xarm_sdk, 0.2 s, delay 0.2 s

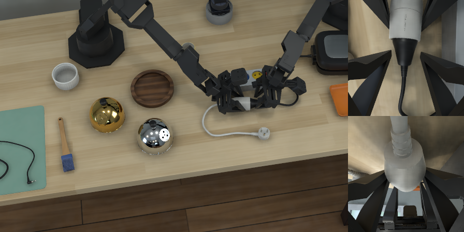R 419 3 874, 14 68 -72, -99 16 -4, 44. L 423 53 882, -2 -34 -94, -99 16 -3, 45. Camera 1440 -293 2523, -52 3 -85, 14 99 -5
right.set_servo_cartesian([418.5, 3.2, 874.4, -177.0, 43.6, -97.1])
right.set_gripper_position(565)
left.set_servo_cartesian([423.2, 53.3, 881.7, -178.0, -20.0, -99.6])
left.set_gripper_position(580)

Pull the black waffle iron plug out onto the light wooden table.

right.set_servo_cartesian([418.4, 4.2, 874.5, -177.3, 43.8, -97.4])
right.set_gripper_position(501)
left.set_servo_cartesian([423.7, 51.2, 881.7, -177.7, -20.5, -100.0])
left.set_gripper_position(515)
